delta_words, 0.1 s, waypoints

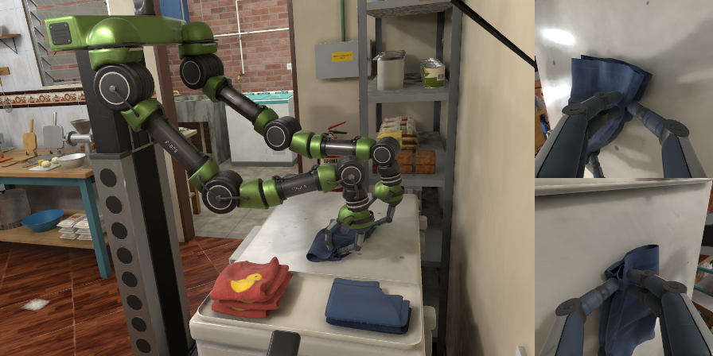R 149 560 1060, -42 87 26, -79 -49 38, 10, tips 0 -15 145, 12 12 146, -12 11 146. L 274 559 1207, -48 87 12, 84 49 -21, 7, tips 0 13 145, 12 -11 146, -12 -11 146. Base. Camera 598, -3 30 95, 100 9 0

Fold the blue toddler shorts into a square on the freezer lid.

R left 1 up 1 away 1 tipleft 1 open 23t500490501i500512501m500513501 L left 2 up 1 tipright 1 open 27t500513501i500487501m500487500 B500500500
